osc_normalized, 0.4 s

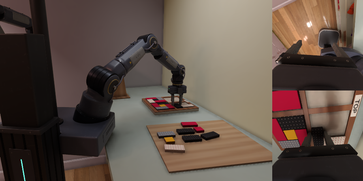R 508 -552 40, 0 0 -100, 37 -93 0, 43. L 341 286 314, 0 0 -100, 0 -100 0, 110. Base. Camera -722 -454 436, 96 13 -25, 14 -99 -1

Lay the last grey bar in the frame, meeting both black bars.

[-0.166, 0.029, 0.181, 0.001, 0.001, -0.129, 0.12, 0.000, 0.000, 0.000, 0.000, 0.000, 0.000, -1.00, 0.000, 0.000, 0.000]
